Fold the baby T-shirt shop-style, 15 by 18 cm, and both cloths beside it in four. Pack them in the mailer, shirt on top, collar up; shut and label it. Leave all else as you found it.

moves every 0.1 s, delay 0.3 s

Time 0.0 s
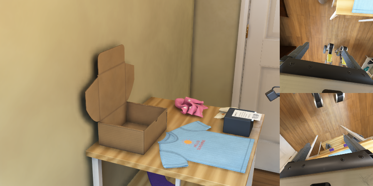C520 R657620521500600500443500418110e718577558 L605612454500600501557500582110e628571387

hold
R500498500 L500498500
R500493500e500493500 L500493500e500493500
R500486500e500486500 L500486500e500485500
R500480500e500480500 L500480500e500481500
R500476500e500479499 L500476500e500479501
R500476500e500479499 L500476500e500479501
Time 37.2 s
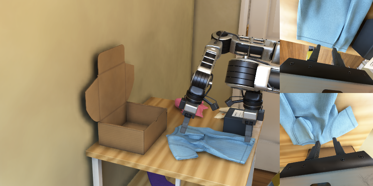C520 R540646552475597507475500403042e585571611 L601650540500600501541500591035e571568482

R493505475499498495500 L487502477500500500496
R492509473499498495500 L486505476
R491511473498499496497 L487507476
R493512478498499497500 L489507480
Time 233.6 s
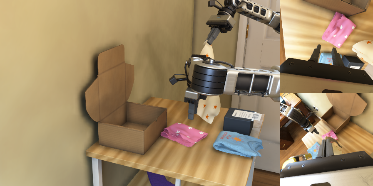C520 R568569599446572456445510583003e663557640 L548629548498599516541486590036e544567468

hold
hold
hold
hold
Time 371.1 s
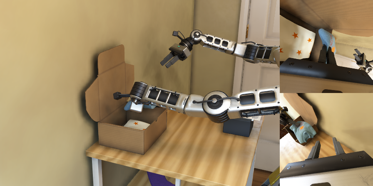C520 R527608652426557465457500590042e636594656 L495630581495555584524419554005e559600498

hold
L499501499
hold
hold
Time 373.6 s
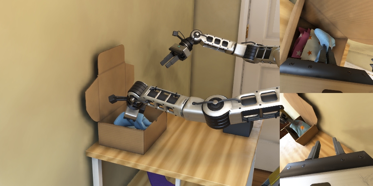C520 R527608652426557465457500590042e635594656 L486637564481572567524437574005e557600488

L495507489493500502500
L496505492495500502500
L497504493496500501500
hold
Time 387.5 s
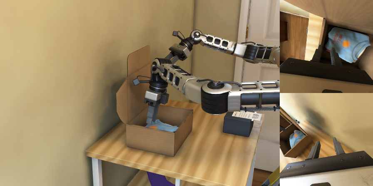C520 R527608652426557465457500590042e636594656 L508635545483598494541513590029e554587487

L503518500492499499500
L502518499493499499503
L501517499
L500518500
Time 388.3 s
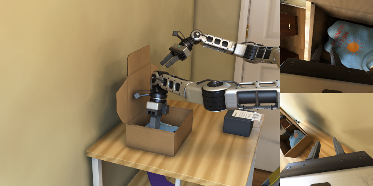C520 R527607652426557465457500590042e635594656 L510649545488596473539529587029e558592501

L501505501
L501502502500500500495
L501502503
L501502503500500500492
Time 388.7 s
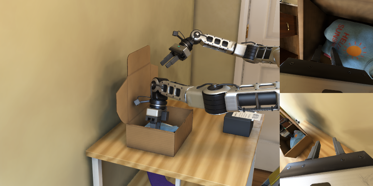C520 R527607652426557465457500590042e636594656 L511655545488596473539529587025e559594502

L501502503
L501502502500500500497
L502502503
L502502503
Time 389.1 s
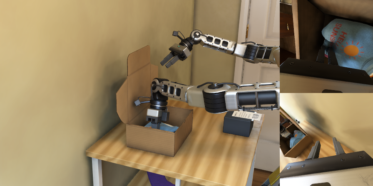C520 R527608652426557465457500590042e635594656 L511656546488596473539529587012e560594503

hold
L500501501
L500501501500500500495
hold
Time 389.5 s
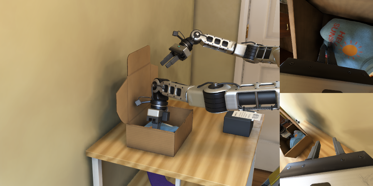C520 R527608652426557465457500590042e635594656 L512656547488596473539530587008e560595504

hold
hold
hold
hold
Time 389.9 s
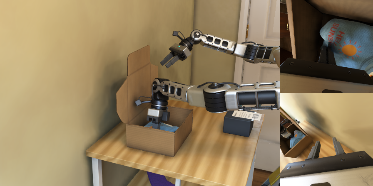C520 R527607652426557465457500590042e636594656 L512656548488595473539530587003e560595505

L500499499
L500496498
L501493497
L503492496
L505492495
L507493494
L508495495
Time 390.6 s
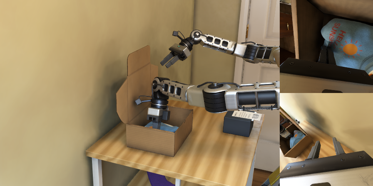C520 R527608652426557465457500590042e636594656 L512655547488596473539530587003e560594503

L509497495
L510499495
L510500495
L510500495
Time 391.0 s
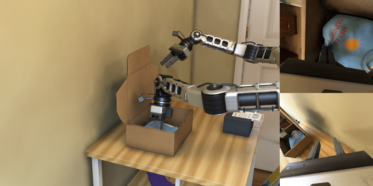C520 R527607652426557465457500590042e636594656 L515652545487596473539530587003e558593497

L510500496500500499500
L510502496
L509503496
L508503497
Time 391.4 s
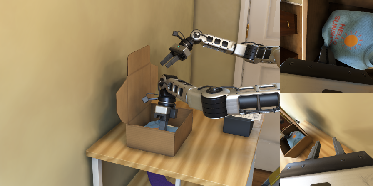C520 R527608652426557465457500590042e636594656 L519651542487596473539530587003e556594492

L506503498
hold
hold
hold
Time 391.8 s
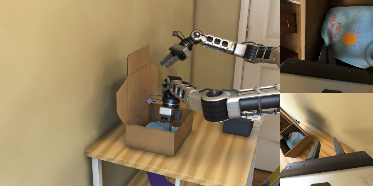C520 R527608652426557465457500590042e635594656 L523652541488596473540529587003e556596489

hold
L500504503
L500508505500500500510
L500506502500500500509
L499502498500500500516
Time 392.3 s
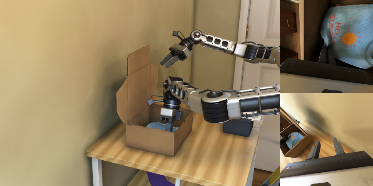C520 R527608652426557465457500590042e636594656 L524653541488596473540529587003e556596488

L498499496
L498497496500500500506
L498493497e498493496
L499489497
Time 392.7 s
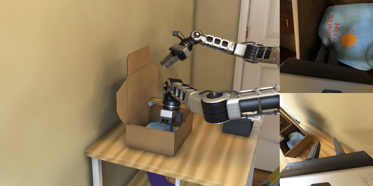C520 R527608652426557465457500590042e636594656 L523655541488596473539529587020e557597490

L499483499
L499478500
L499479501502501501500
L499483501505501501500
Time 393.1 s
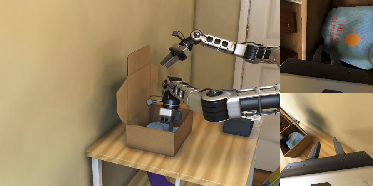C520 R527608652426557465457500590042e636594656 L523652540488596473539529587026e556595488

L498480499508501501500
L497476498511502502500
L495477496513503502500
L493479494513505501503
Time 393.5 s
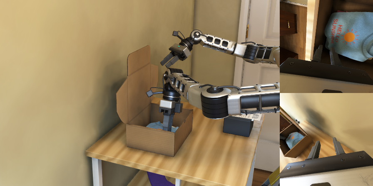C520 R527608652426557465457500590042e636594656 L522643540487596477540526588026e555591486

L491481491513507500500
L488481489514507501500
L487482487514507501500e504496468
L487483486513507501506
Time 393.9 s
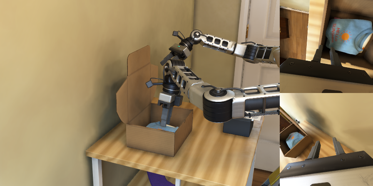C520 R527607652426557465457500590042e635594656 L520633538484599496544511589029e554589474

L487484486512507502500
L486485485510507503503
L485485484509507503500
L485486484509507503500
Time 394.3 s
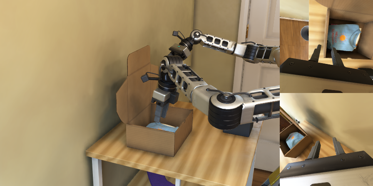C520 R527607652426557465457500590042e635594656 L515625533483597518554494584035e556588460

L488490486508506503500
L491493489505504502500
L495496495502502501500
L499499499501501501503
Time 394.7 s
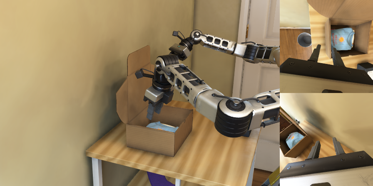C520 R527608652426557465457500590042e636594656 L509618526481592534563485576038e559588451

hold
hold
hold
hold
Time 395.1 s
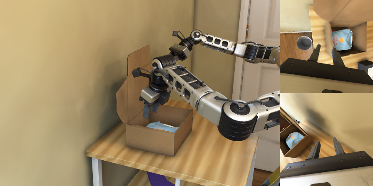C520 R527608652426557465457500590042e636594656 L506616523481590539567483573041e560589448

R500497496501499500500 L497497497501502501500
R500494491501499499500 L493494493502504504500
R500491486501499498500 L488491490504506506500
R500489483501498498500 L486489489506508507500
R500488481501498498500 L484488490506510508500
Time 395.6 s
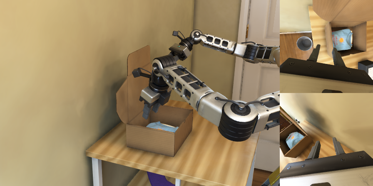C520 R527607652426557465457500590042e635594656 L506616523480590540568483572041e560589448

R500489481501498498503 L484489491506510509500
R499491482501498498500 L485490494506509509500
R498493482 L486491497506509508500
R497495482500499498500 L486491501506509508500
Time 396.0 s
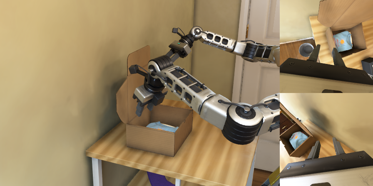C520 R527603645429560464455500589042e634592656 L500611518476584549577486562041e562589444

R496496482501498498500 L487492505506509508503
R496497482501498498500 L488494507507509507500
R496498482501498498500 L487494508508509506500
R496499482 L486494509509510505500
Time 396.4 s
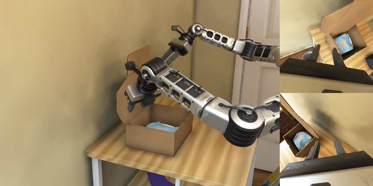C520 R526599637431562463453500588045e631591655 L494607517474576560587491549041e562590444

R495498482501499499500 L486494511509510505500
R495499483501499498500 L485495512508509506500
R495499483501498498500 L484495512508509506500
R496500486 L487497510507507504500
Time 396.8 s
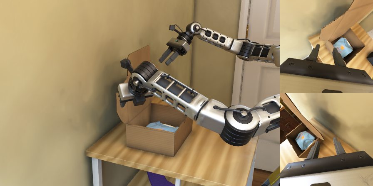C520 R524598629434565462450500587045e627590654 L488604520477566572594495535044e560592448

R497500491 L491499508505505503500
R498500495
L499499502
hold
